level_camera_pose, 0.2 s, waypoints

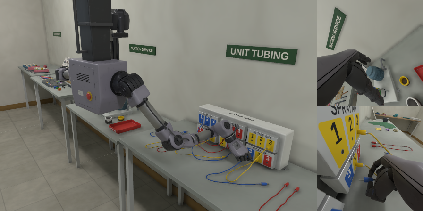R 489 700 1204, 37 89 27, 42 10 -90, 1, tips 13 34 108, 22 56 110, 5 45 63, -12 43 56, -28 40 50. L -342 431 1938, -18 94 30, -59 14 -79, 96, tips 15 12 123, 26 -105 124, 5 -106 125, -16 -106 122, -40 -102 103. Base. Camera 730, 0 31 95, 100 -1 0
R622675551537589527542510410001t500500500i500500500m500500500r500500500l500500500 L414608735482594530441514421096t500500500i500500500m500500500r500500500l500500500 B500500500

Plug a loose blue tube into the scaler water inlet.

R625676553537589527542510410000t503511495i499490494l500499501 L415608735482594530441514421096
